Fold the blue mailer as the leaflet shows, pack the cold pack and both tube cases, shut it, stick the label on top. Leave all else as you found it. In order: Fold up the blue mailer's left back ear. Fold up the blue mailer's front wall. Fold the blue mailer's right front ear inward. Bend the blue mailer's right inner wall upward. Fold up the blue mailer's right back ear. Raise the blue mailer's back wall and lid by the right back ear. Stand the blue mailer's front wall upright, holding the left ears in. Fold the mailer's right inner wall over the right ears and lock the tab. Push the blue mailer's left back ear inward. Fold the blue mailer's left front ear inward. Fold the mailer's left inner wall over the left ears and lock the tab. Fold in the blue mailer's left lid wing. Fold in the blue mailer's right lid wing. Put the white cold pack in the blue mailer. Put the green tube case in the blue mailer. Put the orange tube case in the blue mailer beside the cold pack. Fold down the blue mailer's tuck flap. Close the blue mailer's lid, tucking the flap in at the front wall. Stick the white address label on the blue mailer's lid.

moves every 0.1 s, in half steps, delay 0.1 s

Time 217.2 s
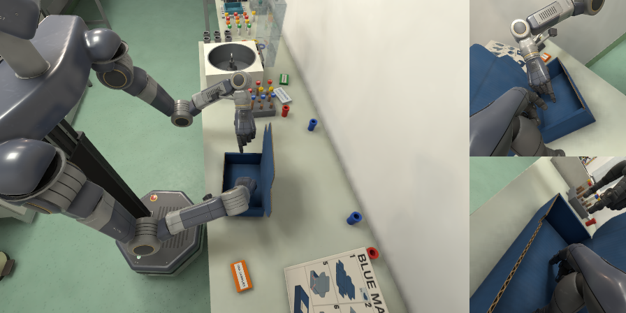C555 R510705346522597499507499600058t512497624i513596626m506544573r490540565l479539559e432678299 L506679394502600492489508599050t515498624i515409625m506456576r491460566l479460560e444672426

L519490563491470508500e496494538
L529492557488470513500
L535496549486472518500
L537498542488474519500
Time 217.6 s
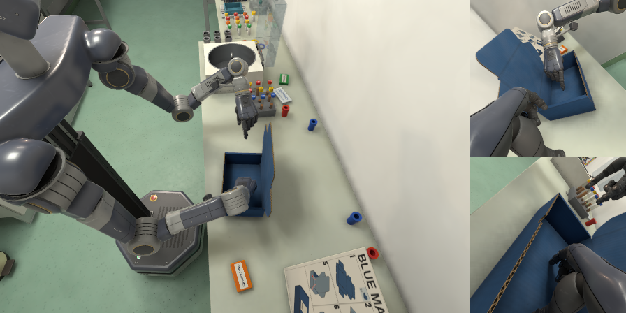C555 R510705346522597499507499600058t512497624i513596626m506544573r490540565l479539559e432678299 L509675410496598483465515592050t515498624i515409625m506456575r491460566l479460560e444670433

L537498539488474519500
L535498536488476516500
L521498521494486508500
L508500506
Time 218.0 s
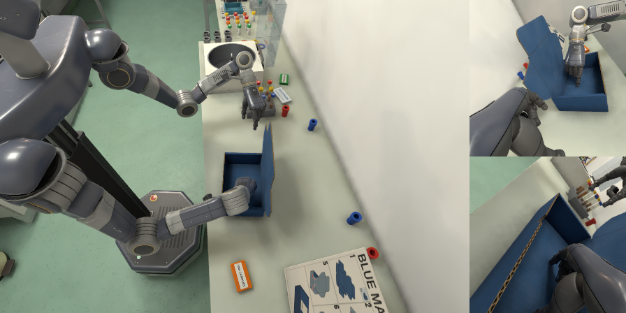C555 R510705346522597499507499600058t512497624i513596626m506544573r490540565l479539559e432678299 L516674418488595472447517583050t515498624i515409625m506456575r491460566l479460560e448666436

L501502499500498500500
hold
hold
hold
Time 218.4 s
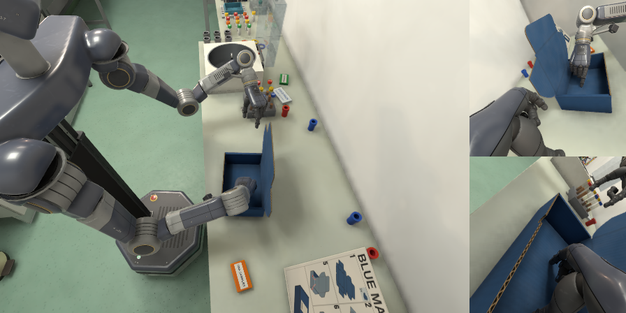C555 R510705346522597499507499600059t512497624i513596626m506544573r490540565l479539559e432678299 L516674418488595471445518582050t515498624i515409625m506456575r491460566l479460560e448666436

Lt500501501i501498500m500500504r500500501
Lt500506501i502493500m500499520r500502512l501502505
Lt500511500i505488500m498472544r497488541l501500525
Lt501512499i505488499m498446545r496454554l497477546
Lt501509498m499447528r495435540l492442539
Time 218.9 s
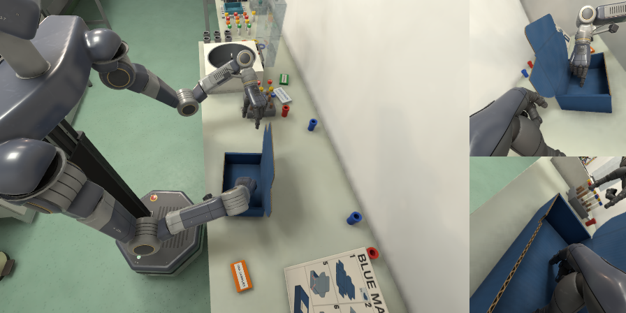C555 R510705346522597499507499600059t512497624i513596626m506544573r490540565l479539559e432678299 L516674418488595472446518582069t515506625i518399625m504445609r490458594l480463576e448666436

Li502497499m500466507r498445515l492440518
Lm500483500r502477500l495460498
Lr502490499l500483494
L506502497r501496499l501493496
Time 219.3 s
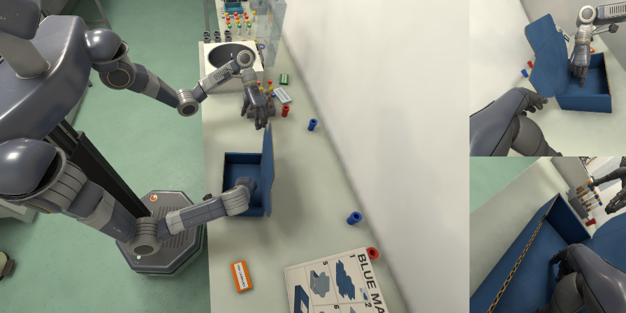C555 R510705346522597499507499600059t512497624i513596626m506544573r490540565l479539559e432678299 L516674418488595472446518582096t515512623i521397625m504397626r487398622l471401605e448666436

L524502494i500497499
L543500488
L553500487
L549502486
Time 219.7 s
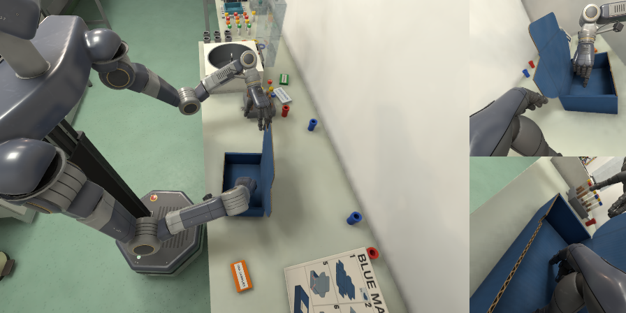C555 R510705346522597499507499600059t512497624i513596626m506544573r490540565l479539559e432678299 L521674417488595471446518582096t516513623i521396625m504394626r487394621l473399604e451664436

L521502473
L489502461
L465504472500500497500
L451506490499498493500
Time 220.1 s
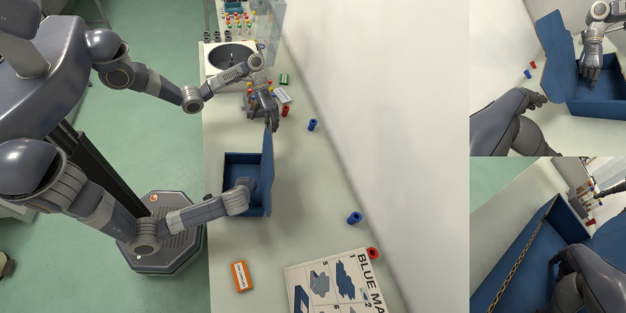C555 R510705346522597499507499600059t512496624i513596626m506544573r490540565l479539559e432678299 L526675412488595472446517582096t516513623i521395624m504394626r487393621l473399604e454662434

L445508493496492490500
L447512486495486486500
L450512475495480483500
L452510465497476481500
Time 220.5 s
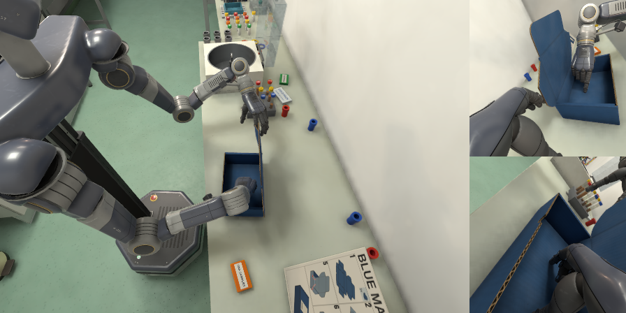C555 R510705346522597499507499600059t512496624i513596626m506544573r490540565l479539559e432678299 L514677409500595469441525577096t516513623i520395624m504394626r487393621l473399604e436676428

L459506457498476483500
L469504450500478482500i503498499
L479504444500478482500
L488502441498478483500
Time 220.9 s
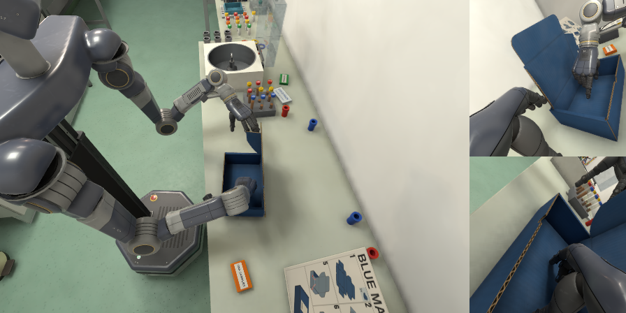C555 R510705346522597499507499600059t512496624i513597626m506544573r490540565l479539559e432678299 L506678400520593470431535564096t516513623i519397625m504394626r487393621l473399604e418683419

L498502440499476484500i504495498
L506502441501474483500i504493497
L513502443498474483500i503492497
L521506446495472486500i502491497
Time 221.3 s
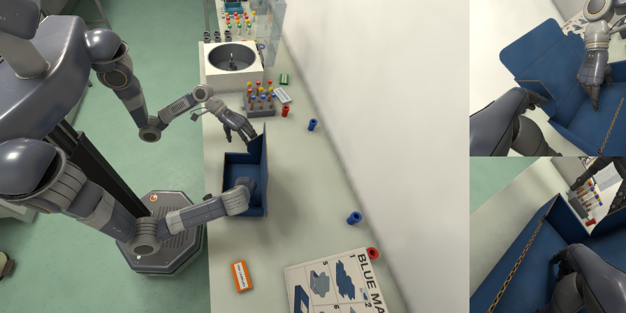C555 R510705346522597499507499600059t512496624i513597626m506544573r490540565l479539559e432678299 L506678388537590475425544549096t515513623i522398626m504394626r487393621l473399604e404685413

L528508451495470486500
L534510454497468484500i501492497
L541512458499468484500
L537510467502474485500
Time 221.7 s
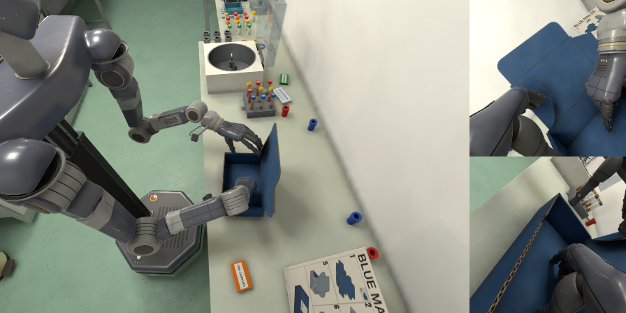C555 R510705346523597499507500600059t512497624i513597626m506544573r490540565l479539559e432678299 L512679379551584483421554529096t515513623i523391623m504394626r487393621l473399604e400685414

L509504492502496496500i500498499
L482496519498518510500i499500500m501498499
L470494535499528514500i499502501
L471494539502532514500i499503501
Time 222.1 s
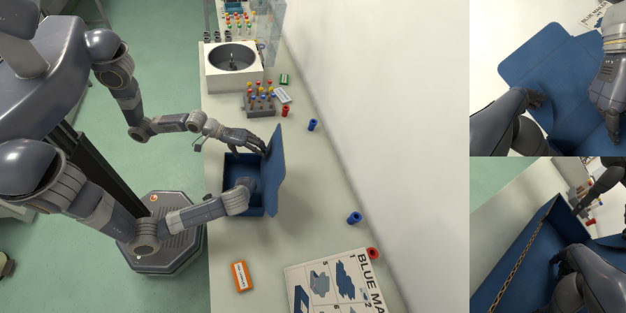C555 R510705346523597499507500600058t512497624i513597626m506544573r490540565l479539559e432678299 L512679379551584482422554530096t515513623i523390622m504394625r487393621l473399604e399685413

L478494541505532514500i499503501
L482494543508532515500i499502501
L489494550509532513500
L494494553508532512500i499501500
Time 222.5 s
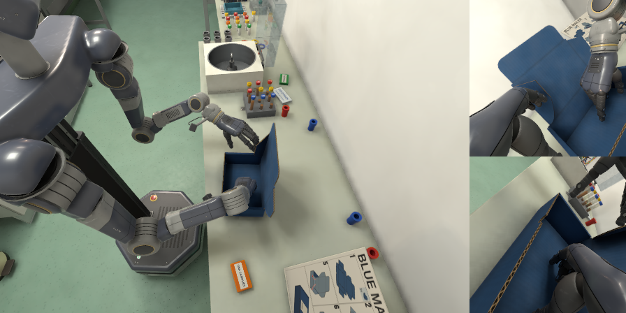C555 R510705346523597499507500600059t512497624i513597626m506544573r490540565l479539559e432678299 L506677388538589475426545550096t515513623i521393624m504393625r487393621l473399604e407685414

L494490553511532512500i500501500
L489486548514530509500
L478480538519526507500
L469478528521522505500
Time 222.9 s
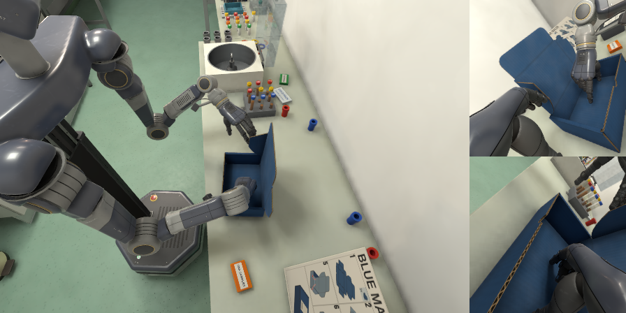C555 R510705346522597499507500600059t512497624i513597626m506544573r490540565l479539559e432678299 L504675398527593475436537568096t515513623i521394624m504393625r487393621l473399604e417684418

L479486516514514504500
Ll499497498
hold
L503502497
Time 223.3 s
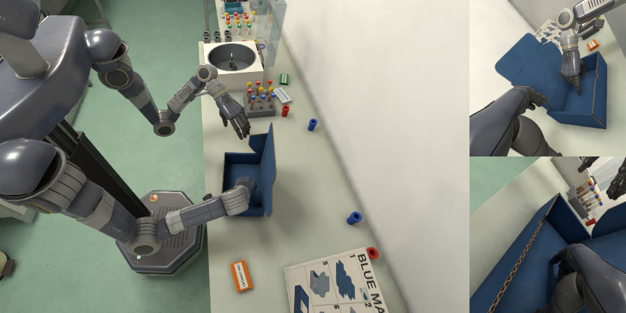C555 R510705346522597499507500600059t512497624i513597626m506544573r490540565l479539559e432678299 L499672402522596482443528577096t515513623i521394624m504393625r487393621l473399604e422682421

R499526496 Lt500496501i500507501m500505500r500505500l499502501
R496496498t503497500i502503499m500500501 Lt500495501m500506500
R492460500t503493500i502506499r500500501l500500501 L500502494503500500500t499495501m500506500r500505500
R490426504t501492499i501507498m500500501 L490502480515504502500t499495501i500503501m500501500r500503500
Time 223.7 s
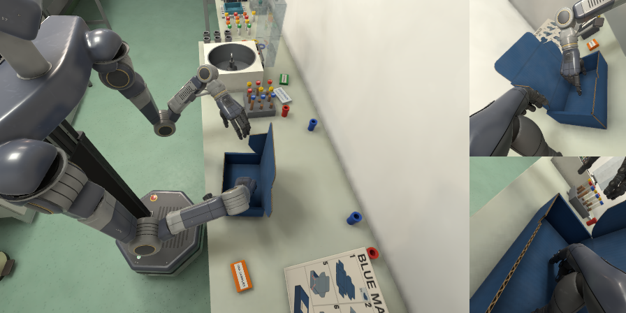C555 R510702346521598498507500600064t515493624i515600625m506544573r490540565l479539559e433678299 L500673402522596483443527578093t515508624i521401625m504399625r487398621l473403606e422682421

R488414505m500500501 L478502463530508503500t500497500i500500501m500503500
R487414504i500502499 L476502449535512503500t500498500
R487420498501500501500 L479506441534514502500r500501500
R488436478504502507500 L492506434523516501500
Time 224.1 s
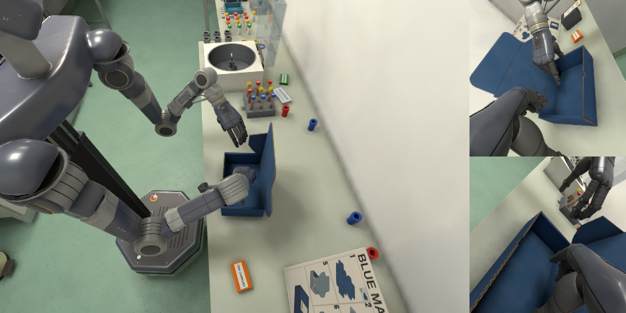C555 R508684346521598499507500600069t515488623i515601625m506544574r490540566l478539560e439674298 L495674392519598505449506586089t515505624i521401626m504401625r487400621l473404606e426681420

R485452457508506512500 L504506429513518502500
R480468432512510516500 L519510422506522500500e537486499
R477482414513514521500 L527518417501524499500
R478490407512516519500 L537538427500520500500
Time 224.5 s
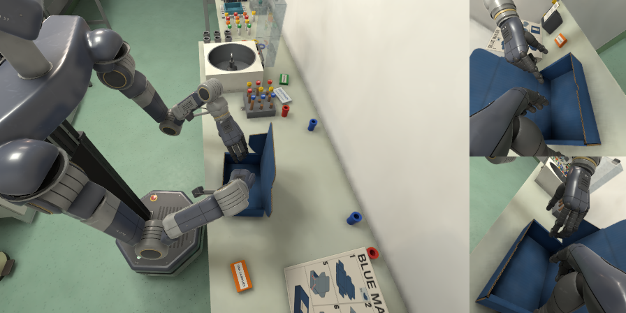C555 R504676333509599506515493599069t515488623i515601625m506544574r490540566l478539560e439673294 L499676376519598508464499593089t515505624i521401626m504402625r487401621l473404606e434679419

R481492407510518515500 L541558444499516499500
R488496409506522510500 L536572468499510499500
R496500415503524506500 L523582487
R506500425505524506500 L516588497499502499500
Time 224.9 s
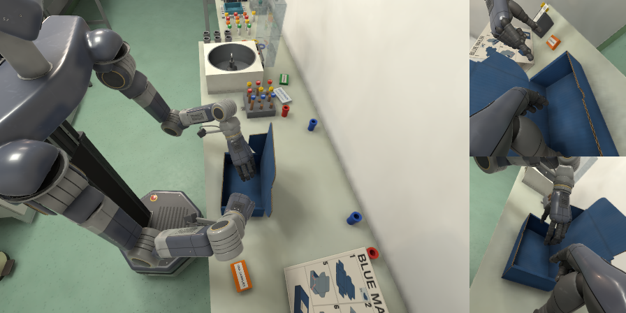C555 R501675313503599511532489594069t515488623i515601625m506544574r490540566l478539560e436674289 L507691367519598507471499596089t515505624i521401626m504402625r487401621l473404606e433679417

R518500436508524509500 L508586500
R533498447512524513500 L504564502
R542496454516522518500 L501540501
R544496456517522519500 L499530501
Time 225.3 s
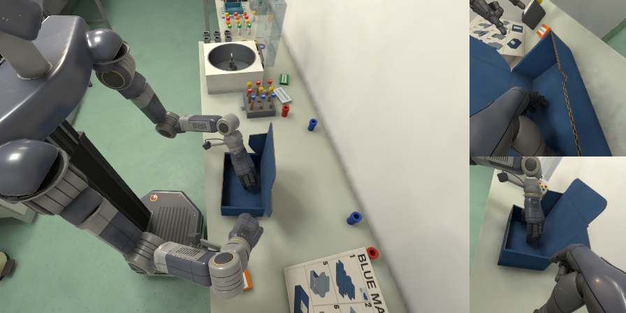C555 R508675300495598521549484586069t515488623i515601625m506544574r490540566l478539560e440670285 L509705367520598506472500596089t515505624i521401626m504402625r487401621l473404606e428681417

R539496460516522518500 L497532503
R525498477509514510500 L499532501
R510502494503504503500 Li501500499
hold
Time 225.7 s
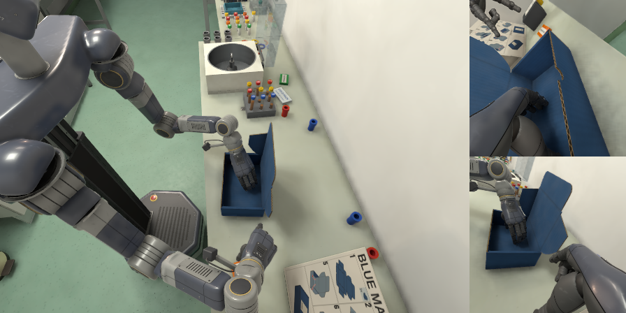C555 R512674295489595529559482579069t515488623i515601625m506544574r490540566l478539560e444666282 L509705366522597504472502596090t514506624i520402626m504402625r487401621l473404606e427681417

L498532504t502498501
Li502500500
hold
R504500502 Lt502497501
R507500502
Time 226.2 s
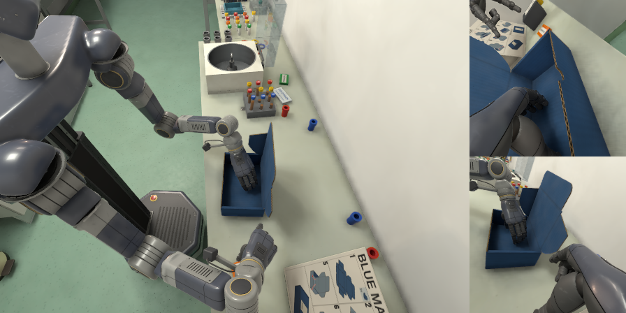C555 R513674295489595529559483579069t515488623i515601625m506544574r490540566l478539560e444666282 L509705366522597505472502596090t514506624i520402625m504402625r487401621l473403606e427681417

Lt503497501i502499501
R503502500 Lt503496501
Li502499501
hold
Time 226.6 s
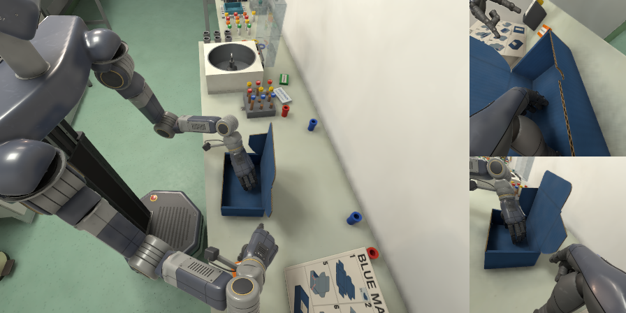C555 R513674295489595529559483579069t515488623i515601625m506544574r490540566l478539560e444666282 L509705366522597504472502596089t514506624i521402626m504402625r487401621l473403606e427681417

Ri501504499m500500501 Li503499500
Ri502504499m499501512r500500503l501500501
Ri504504499m498512532r499501525l502497513 Lt503496500
Ri505502500m498541547r496526550l499509538 Li502499499
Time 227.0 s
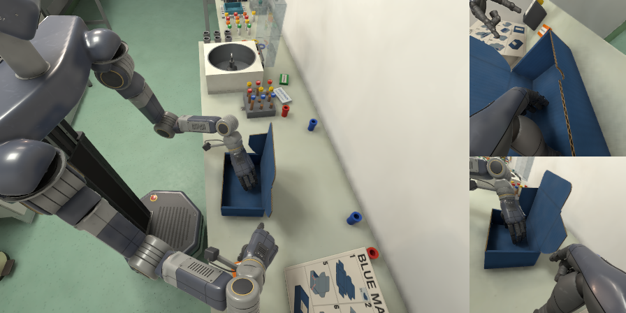C555 R513674295489595529559483579072t515488623i517605624m506545588r490539573l479538563e444666282 L509705367522597505472502596089t515506624i521402626m504402625r487401621l472403606e427681417

Rm499554538r496552551l493541547
Rm500545518r498563529l491565528
Rm500524502l493551507 Li502500500
Rm500513499r501518498l499525495
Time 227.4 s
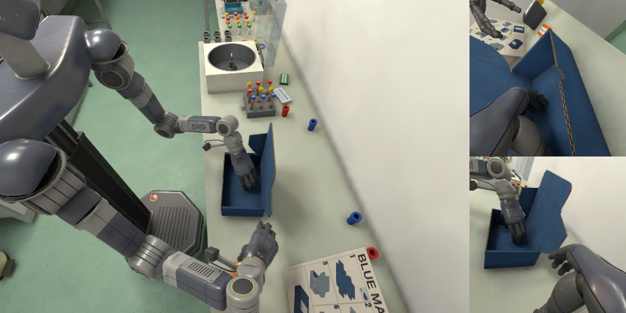C555 R513674295489595529559483579096t515488623i521606624m504599626r487600623l471594607e444666282 L509705367522597505472502596090t515506624i521401625m504402625r487401621l472403606e427681417

Rr501507499l501508496 Lt503495502
R513500502l501506497
R535500506
R551502509 Lt503495501i502500501
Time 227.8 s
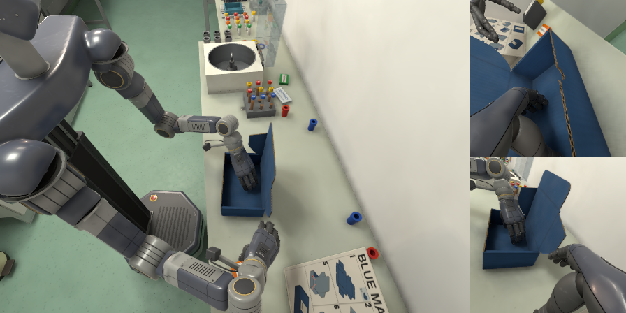C555 R515674295489595529559483579096t515488623i521606624m504606625r488607622l472603603e445666282 L509705367522597505472501596089t515506624i521401625m504402625r487401621l472403606e428681417

R556502509 Lt503494501
R539502516 Li501501501
R508502533
R478502536500502497500
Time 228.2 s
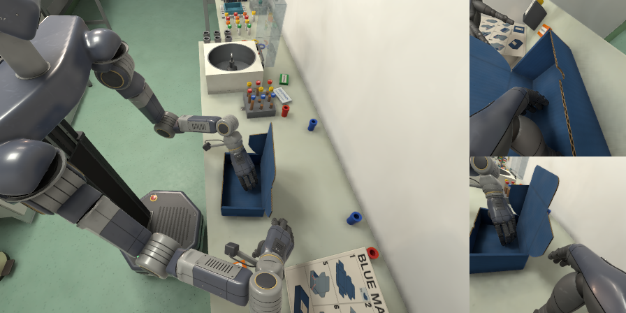C555 R524675300489595529559483579096t515488623i521606624m504606625r488607622l472604602e450661283 L509705367522598505472502596089t515506624i521401626m504402625r487401621l472403606e427681417

R456502520500502494500
R447506510503506492500
R447510513505512488500
R449512521502516485500i501500500 Lt502494501
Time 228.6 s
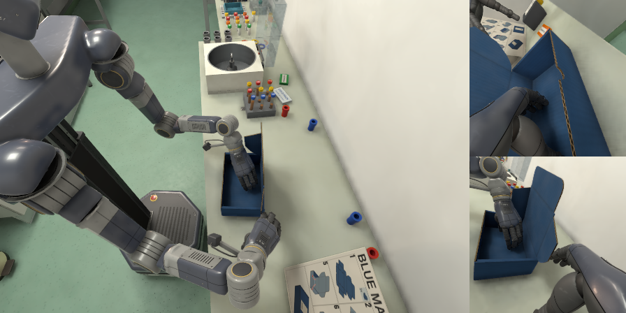C555 R513676303498595531562477575096t515488623i520606624m504606625r488607622l472604602e439671288 L509705367522598505472502596089t515506624i521401626m504402625r487401621l472403606e427681417

R453510531502520482500i502500500
R459508542502522482500
R466506549500522482500i503501500
R477504553500522482500 Lt503493502
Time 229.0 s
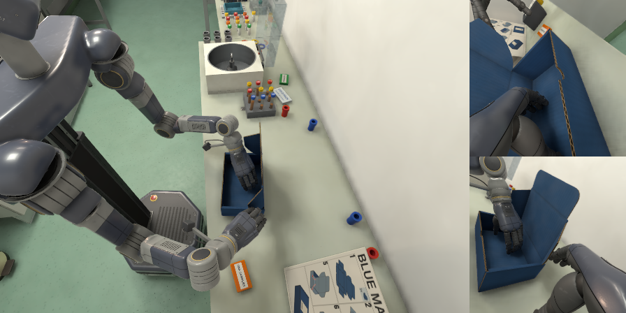C555 R505677311516594530570467563096t515488623i519604624m504606625r488607622l472604602e421681297 L509705367522598505472502596089t515506624i521401626m504402625r487401621l472403606e427681417

R485502556501524483500
R495502558499524484500i503502499 Li502501500
R505502560498524483500i503503499 Lt503493501
R515502559501526483500i503503499
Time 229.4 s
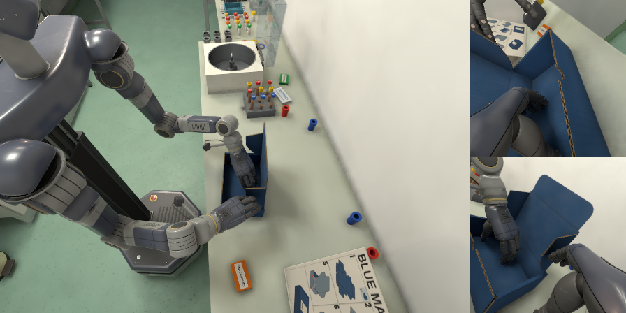C555 R503677323534591525576458549096t515488623i521602625m504606625r488607622l472604602e405685305 L509705367522597505472502596089t515505625i521401625m504402625r487401621l472402606e428681417

R523504552502528485500i503505498
R530506548502530485500i502506498
R534508544502530485500
R539512540501530483500i501506498
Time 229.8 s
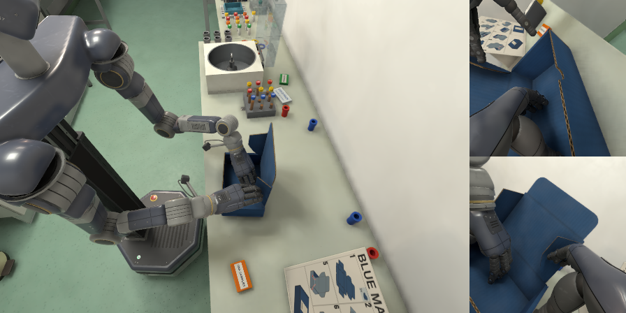C555 R509678333549586517580448530096t515488623i522605624m504606625r488607622l472604602e397685307 L509705367522597505472501596089t515505624i521401625m504402625r487401621l472402606e428681417

R545514535498532483500i501505498
R527508521498516491500i500503499
R495498494501492504500
R472494471502476511500i499501500 Li502503501
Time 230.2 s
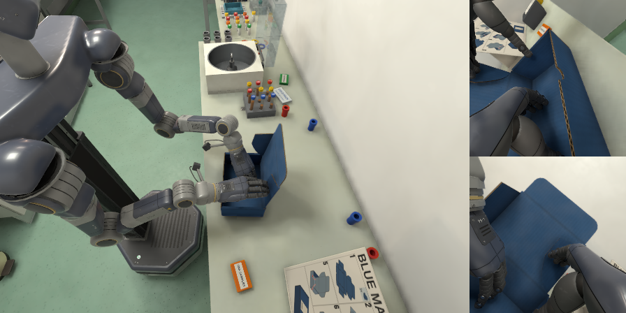C555 R514679337556582510580443520096t515488623i523608623m504606625r488607622l472604602e397685306 L509705367522597505472501596089t515505624i521401625m504402625r487401621l472402606e428681417

R468494464499470514500i499500500
R471494462498468515500
R477494459495466515500i499499500 Lt504493501
R483494454494466514500
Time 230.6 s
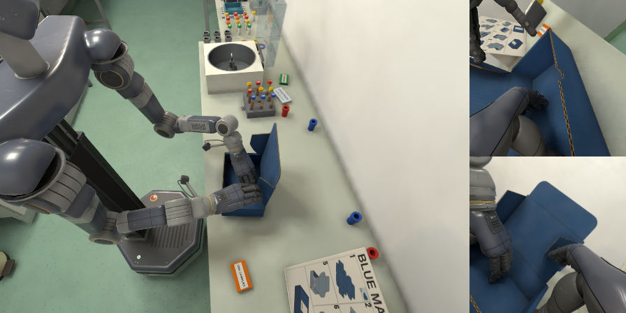C555 R505677329542588522578452541096t515488623i522608623m504606625r488607622l472604602e400685307 L509705367522597505472501596089t515505624i521401625m504402625r487401621l472402606e428681417

R490494447494468514500i499499500
R492492446492470512500i499499500 Li502504500
R489488448488470511500i500499501
R480484456484472509500 Li502504501
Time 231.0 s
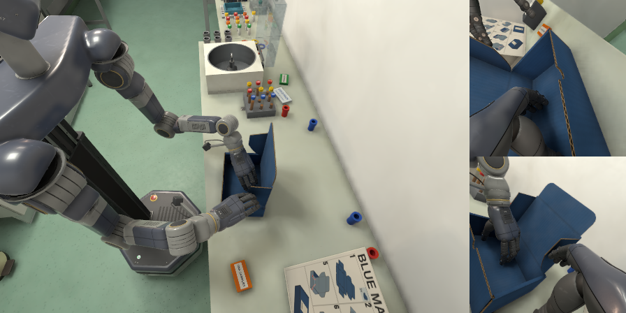C555 R502675317529593524569462561096t515488623i521606624m504606625r488607622l472604602e413684303 L509705367522597505472501596089t515506624i521401625m504402625r487401621l472402606e428681417

R469478466480474507500e540488467
R471482480483482505500 Li501504502
R486492491491492502500
hold
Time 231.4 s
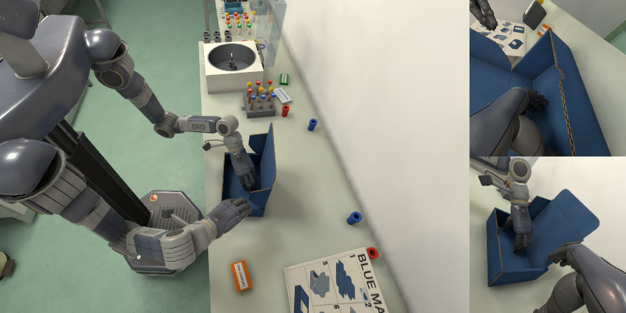C555 R496672312524596517561472574096t515488623i521606624m504606625r488607622l472604602e418682298 L509705367522597505472502596089t515505624i521401625m504402625r487401621l472402606e427681417

hold
Li501504501
Lt504492502
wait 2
R504502499 Li502504501
hold
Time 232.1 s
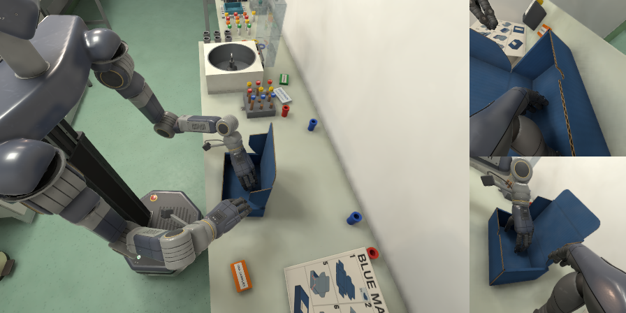C555 R496672312523596517561472574096t515488623i521606624m504606625r488607622l472604602e419682298 L509705367522597505472502596089t515505624i521401626m504402625r487401621l472402606e427681417

hold
Lt504492501
R500500503497500503500 L497528503i501505500
R493500507486500505500 L494496503
R484498512476502506500 L491460502
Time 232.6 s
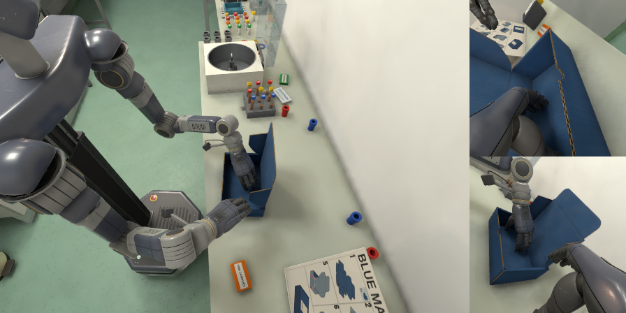C555 R496672312522597512562477575096t515488623i521606624m504606625r488607622l472604602e419682297 L508705367520598506472500596084t517501625i521403625m504402625r487401621l472402606e428681417

R472492514471502507500 L490424501t501498501i501503501
R464488511473502508500 L484408503500498500500t497505499i499497500
R460486498481504509500 L480412510500496500500t497506499i499496500
R461484484491506508500 L476422518500492500500t497505499
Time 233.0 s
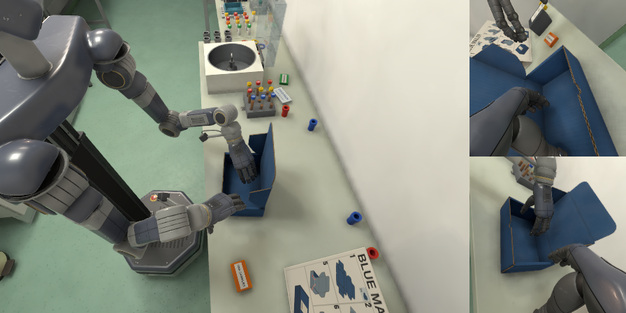C555 R489670313516599493564495576096t515488623i521606624m504606625r488607622l472604602e422681297 L506687368520598506471500596085t516502625i521403626m504402625r487401621l472402606e433679417

R457480466504508507500 L469432531500484500500
R450476453514510509500e494496473 L462442539500478500500
R452476452516510509500e483494445 L468454539500478500500
R456478456515508508500e473490430 L477464537500478500500
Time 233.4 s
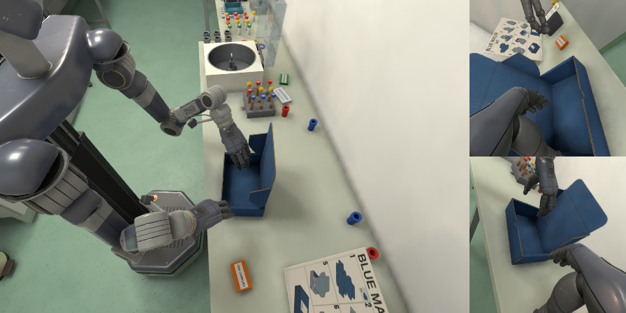C555 R479665304510600499570494571096t515488623i521606624m504606625r488607622l472604602e420680291 L499674376520598509457500590088t515505625i521402626m504402625r487401621l472402606e433679418

R461482462514506506500e468490437 L482470537501478501500
R477490477510504505500e478494463 L489468548501472501500
R492498494 L492464558500466500500
L495466561500464500500
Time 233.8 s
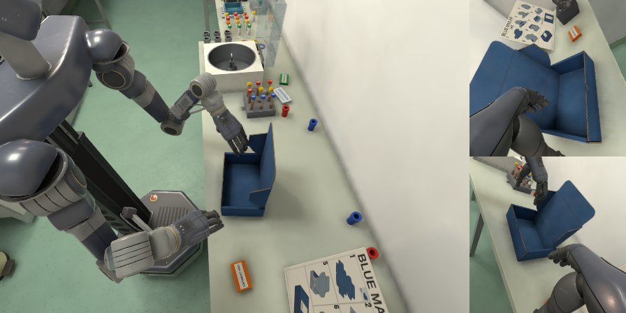C555 R474663299506600506572491569096t515488623i521606624m504606625r488607622l472604602e415679282 L496667386517598513439500579088t515505625i521402626m504402625r487401621l472402606e434678419

L497466559500464500500
L497466556500464500500
L497466554500466500500
L498466552500468500500
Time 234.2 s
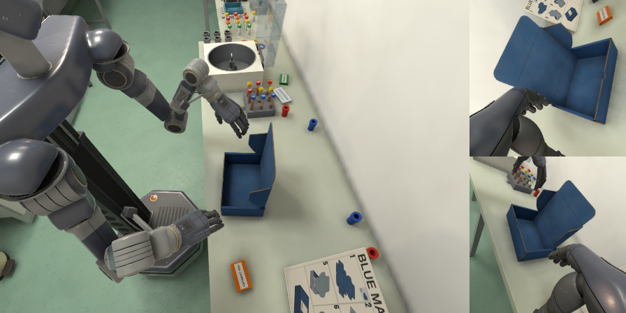C555 R474663299506600506572491569096t515488623i521606624m504606625r488607622l472604602e415679282 L496659398513598516420501560088t515505625i521402626m504402625r487401621l472402606e438676421

L500468551499468499500e523484525
L503466548497468494500e517482543
L506464546495468491500e516480550
L509464543492468488500e514484536
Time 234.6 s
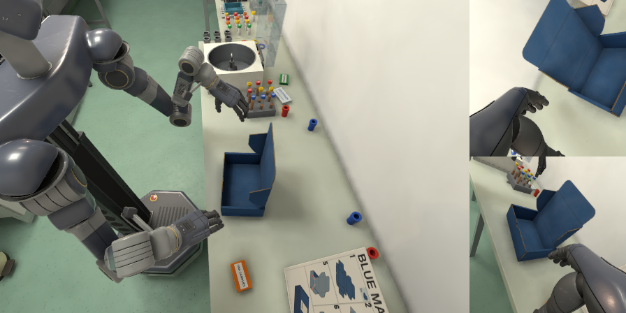C555 R474663299506600506572491569096t515488623i521606624m504606625r488607622l472604602e415679282 L496653408512598517409504541088t515505625i521402626m504402625r487401621l472402606e441673427

R497498500 L512462540492468485500
L512462538492468485500
L512462535492468485500
L514464536492468485500
